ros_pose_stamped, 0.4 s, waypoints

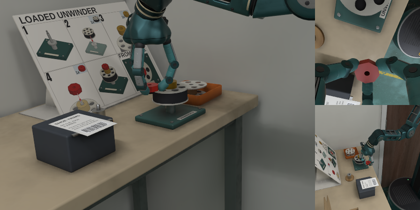R 557 96 118, 0 1 -100, -98 22 0, 32, tips 0 -24 152, 21 12 152, -21 12 151. Base. Camera -7 746 346, 61 -73 -30, -78 -63 -5
pose: {position: {x: 0.5572, y: 0.0960, z: 0.1177}, orientation: {x: -0.624, y: 0.781, z: 0.001, w: 0.004}}
gripper: {position: 0.0317}
thumb: {thumb_x: 0.0000, thumb_y: -0.0240, thumb_z: 0.1519}
index: {index_x: 0.0207, index_y: 0.0119, index_z: 0.1516}
middle: {middle_x: -0.0212, middle_y: 0.0123, middle_z: 0.1515}
base: {forward: 0.0000, left: 0.0000, turn_left: 0.000}

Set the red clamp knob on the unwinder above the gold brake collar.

pose: {position: {x: 0.5864, y: 0.0083, z: 0.1502}, orientation: {x: -0.604, y: 0.797, z: 0.000, w: 0.001}}
gripper: {position: 0.0172}
thumb: {thumb_x: 0.0000, thumb_y: -0.0030, thumb_z: 0.1416}
index: {index_x: -0.0033, index_y: -0.0021, index_z: 0.1376}
middle: {middle_x: 0.0036, middle_y: -0.0026, middle_z: 0.1376}
base: {forward: -0.0001, left: 0.0000, turn_left: 0.000}
